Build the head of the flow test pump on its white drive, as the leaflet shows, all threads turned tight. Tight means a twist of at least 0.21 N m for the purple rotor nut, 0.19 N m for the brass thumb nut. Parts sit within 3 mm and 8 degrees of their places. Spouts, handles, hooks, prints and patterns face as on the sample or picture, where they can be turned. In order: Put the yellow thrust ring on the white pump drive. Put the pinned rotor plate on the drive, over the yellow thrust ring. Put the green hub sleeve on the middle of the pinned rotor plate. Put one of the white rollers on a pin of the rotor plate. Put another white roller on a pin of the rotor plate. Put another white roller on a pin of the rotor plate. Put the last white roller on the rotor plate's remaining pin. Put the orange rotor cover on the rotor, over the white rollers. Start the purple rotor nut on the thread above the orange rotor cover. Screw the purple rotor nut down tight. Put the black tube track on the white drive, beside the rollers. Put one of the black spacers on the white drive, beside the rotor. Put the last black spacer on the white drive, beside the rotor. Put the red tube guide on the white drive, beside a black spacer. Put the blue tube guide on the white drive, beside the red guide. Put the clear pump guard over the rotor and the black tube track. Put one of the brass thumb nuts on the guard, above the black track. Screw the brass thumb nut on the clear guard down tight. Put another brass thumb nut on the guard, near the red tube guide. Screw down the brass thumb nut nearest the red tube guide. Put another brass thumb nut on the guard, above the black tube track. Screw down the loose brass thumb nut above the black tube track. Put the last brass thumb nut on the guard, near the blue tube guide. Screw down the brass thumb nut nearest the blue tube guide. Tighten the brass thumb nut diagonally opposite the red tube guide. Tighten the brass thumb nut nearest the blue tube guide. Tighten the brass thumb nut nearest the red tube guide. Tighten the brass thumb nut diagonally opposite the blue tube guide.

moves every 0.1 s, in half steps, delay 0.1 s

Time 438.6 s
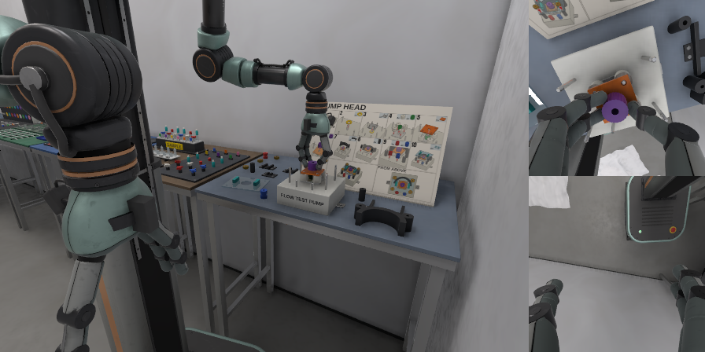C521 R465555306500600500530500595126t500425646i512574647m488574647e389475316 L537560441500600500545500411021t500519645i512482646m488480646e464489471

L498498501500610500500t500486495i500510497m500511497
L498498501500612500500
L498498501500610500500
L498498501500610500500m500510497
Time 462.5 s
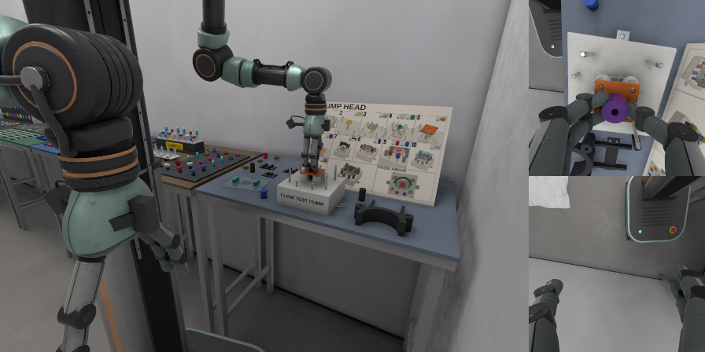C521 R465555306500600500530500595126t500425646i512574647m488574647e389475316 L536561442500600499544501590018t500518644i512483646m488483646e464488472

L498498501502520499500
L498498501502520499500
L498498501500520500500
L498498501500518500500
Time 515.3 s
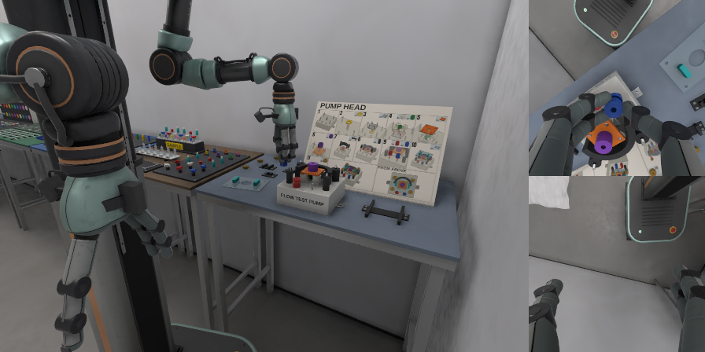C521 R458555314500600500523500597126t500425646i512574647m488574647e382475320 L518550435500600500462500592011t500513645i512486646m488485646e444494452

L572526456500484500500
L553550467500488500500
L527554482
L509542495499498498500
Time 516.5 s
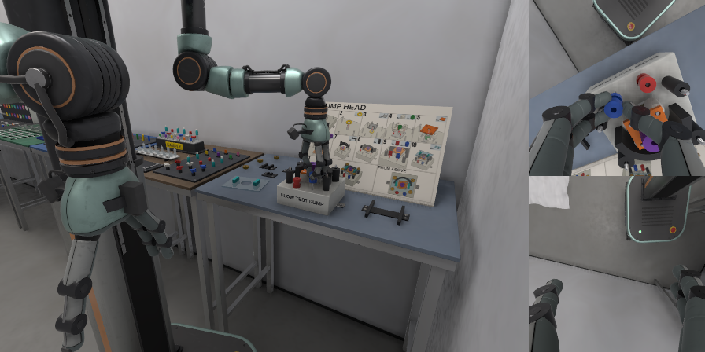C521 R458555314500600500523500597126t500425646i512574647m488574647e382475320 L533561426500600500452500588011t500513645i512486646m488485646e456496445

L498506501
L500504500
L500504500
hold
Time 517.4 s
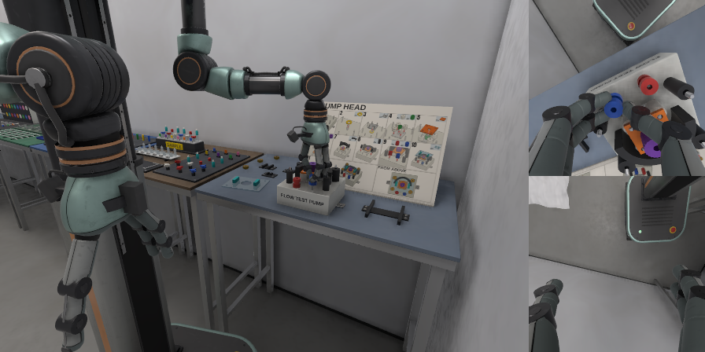C521 R458555314500600500523500597126t500425646i512574647m488574647e382475320 L533564426500600500452500588011t500513645i512486646m488485646e457496445

L499518503t500493497i500506498m500506498
L498512501t500498499i500502499m500502499
Lt500501500i500499500m500499500
Lt500502500i500498500m500498500
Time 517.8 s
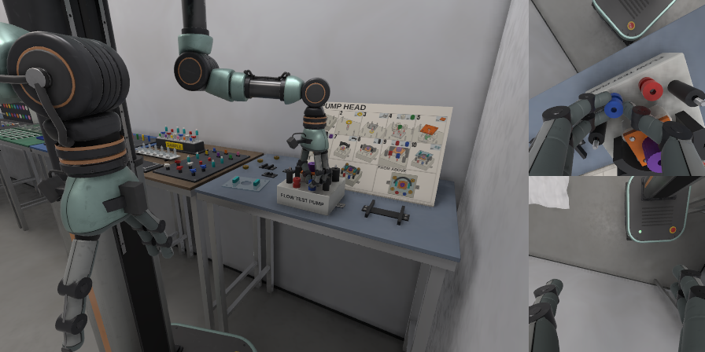C521 R458555314500600500523500597126t500425646i512574647m488574647e382475320 L533567426500600500452500588012t500514645i512485646m488485646e457496445

Lt500503500i500497500m500497500
Lt500504500i500496500m500496500
Lt500505500i500496500m500495500
Lm500498500
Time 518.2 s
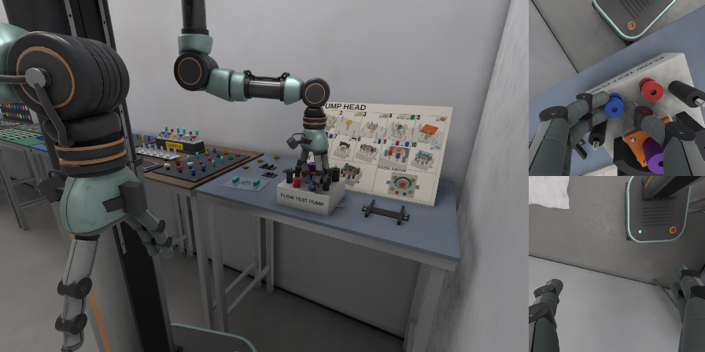C521 R458555314500600500523500597126t500425646i512574647m488574647e382475320 L533567426500600500452500588020t500518645i512481647m488481647e457496445

hold
L499488503t500501500
L498470504500498500500t500502500i500498500m500499500
L486450512500494500500t500511500i500490500m500490500
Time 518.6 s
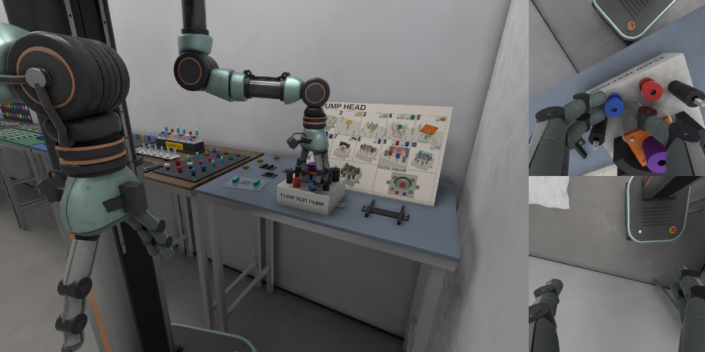C521 R458555314500600500523500597126t500425646i512574647m488574647e382475320 L533565426500600500452500587025t500521645i512479647m488479647e456496445

L472434528500490500500t500518500i500482500m500482500
L455440547500482500500t500524500i500476500m500476500
L439456563500476500500t500526500i500474500m500473500
L430476570501472502500t500524500i500476500m500475500
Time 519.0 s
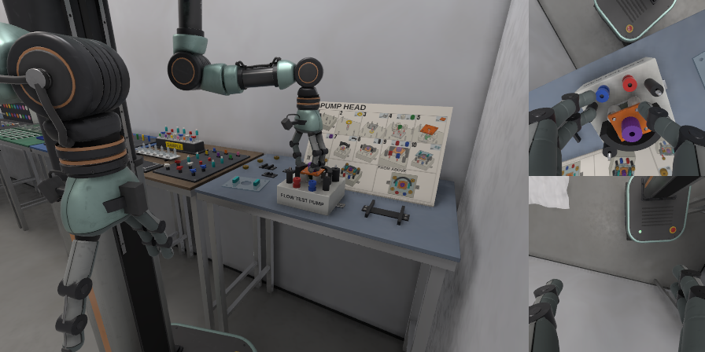C521 R458555314500600500523500597126t500425646i512574647m488574647e382475320 L526553433500600500443500582066t500542646i512459647m488460647e447494455

L429488573501470502500
L429502573500470500500
L429512573500472500500
L432524569500472500500
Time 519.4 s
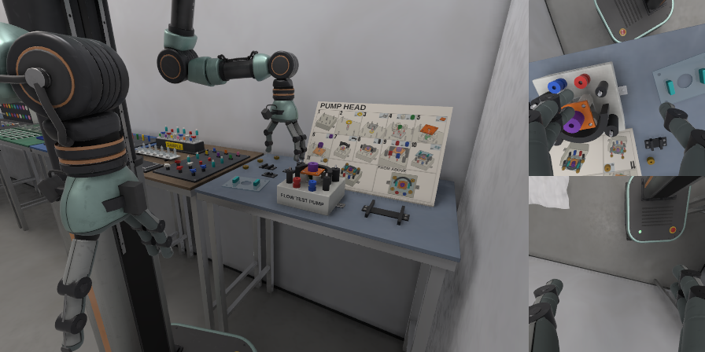C521 R458555314500600500523500597126t500425646i512574647m488574647e382475320 L510552449500600500426500568104t500561646i512440647m488439647e434485478

L436534565500474500500
L437546564500474500500
L442552559500476500500
L445558557500478500500
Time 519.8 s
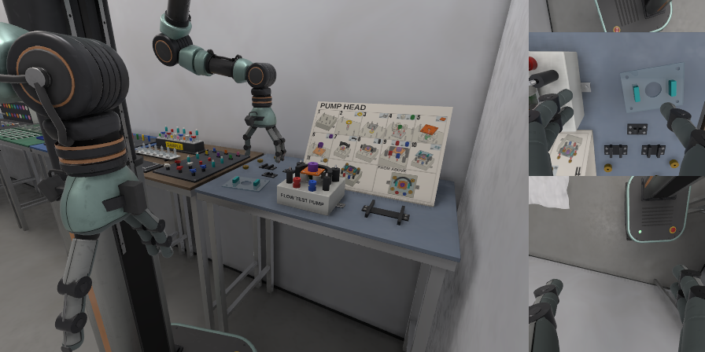C521 R458555314500600500523500597126t500425646i512574647m488574647e382475320 L496560463500600500414500552105t500562646i512440647m488439647e428473494

L448560553500478500500
L456550544500482500500
L464540534500486500500
L480524521500492500500
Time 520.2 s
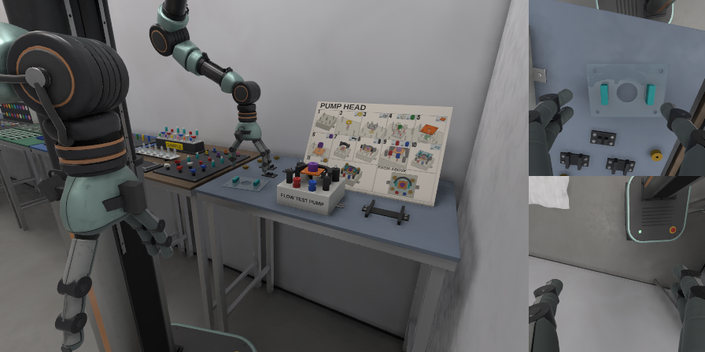C521 R458555314500600500523500597126t500425646i512574647m488574647e382475320 L486572473500600500408500539105t500562646i512440647m488439647e425468498

hold
L500500500
hold
hold
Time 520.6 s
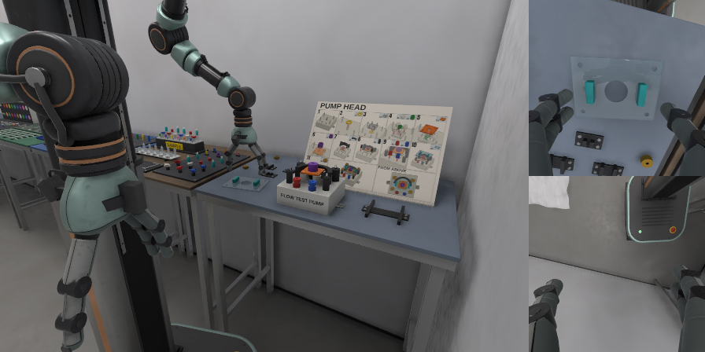C521 R458555314500600500523500597126t500425646i512574647m488574647e382475320 L484574475500600500407500536105t500562646i512440647m488439647e425468498

hold
hold
L501500497
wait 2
L502510499
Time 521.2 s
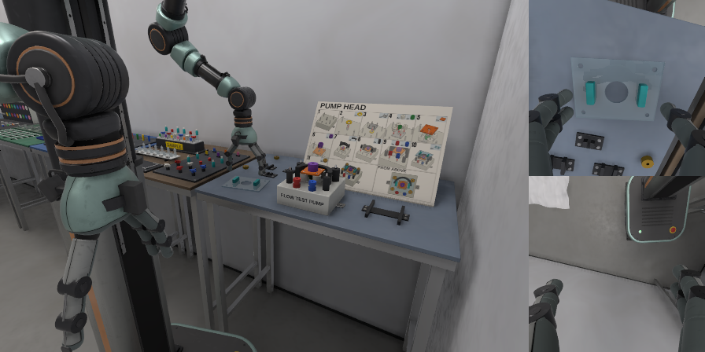C521 R458555314500600500523500597126t500425646i512574647m488574647e382475320 L484574475500600500407500537105t500562646i512440647m488439647e425468497

L503520498501498502500
L502526496
L501530497
L500528500
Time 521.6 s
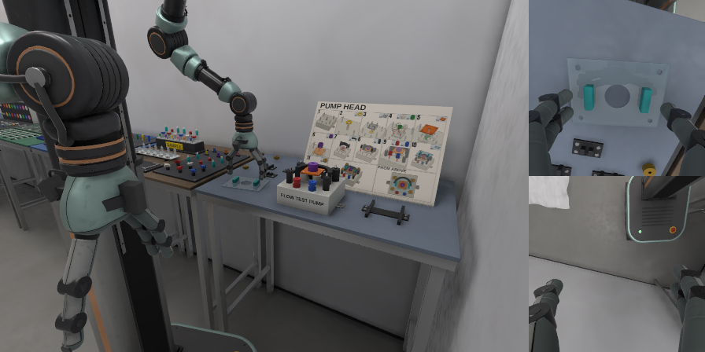C521 R458555314500600500523500597126t500425646i512574647m488574647e382475320 L484580474499600500407499536105t500562646i512440647m488439647e425472493

L500522500t500494500i500503500m500503500
L500512500t500488500i500511500m500511500
L502506499
Lt500501500i500499500m500499500
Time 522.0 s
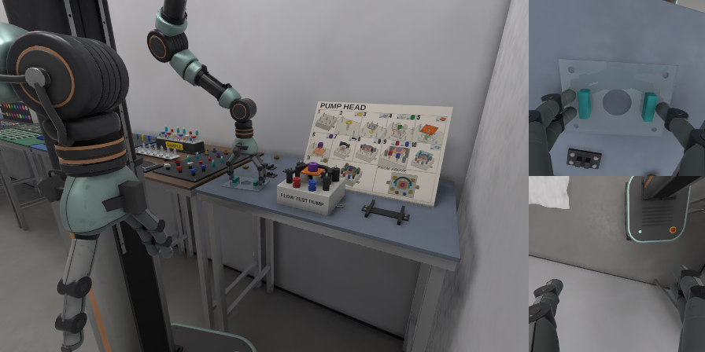C521 R458555314500600500523500597126t500425646i512574647m488574647e382475320 L484583474499600500407499536089t500553646i512447647m488447647e426474490

Lt500499501i500500501m500500501
Lt500491501i500505501m500505501
Lt500484500i500512500m500512500
Li500511500m500511500
